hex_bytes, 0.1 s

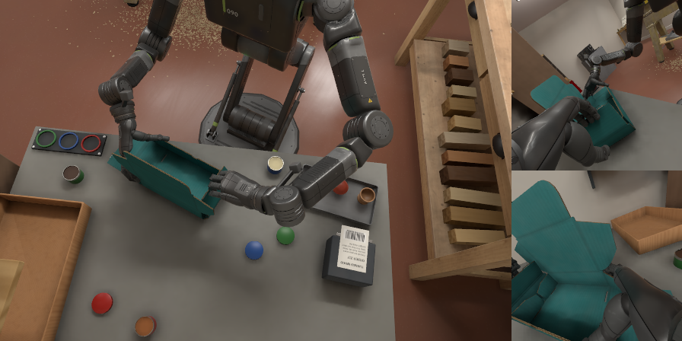R -258 955 418, 74 57 -36, -48 6 -88, 96, tips 20 -27 114, 21 122 113, 4 122 114, -12 120 113, -28 113 96. L -29 890 310, -27 95 15, 83 31 -46, 50, tips 15 -14 125, 21 -79 125, 4 -81 125, -12 -79 121, -28 -82 110. Base. Camera 1009, 4 92 38, 100 -4 0

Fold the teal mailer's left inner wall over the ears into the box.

80080080080080080000080381780E8007E68118017E780D8007ED80D7FC7F08107EF77786E80080080072B800800800800800800800800800800800800800800800800800800
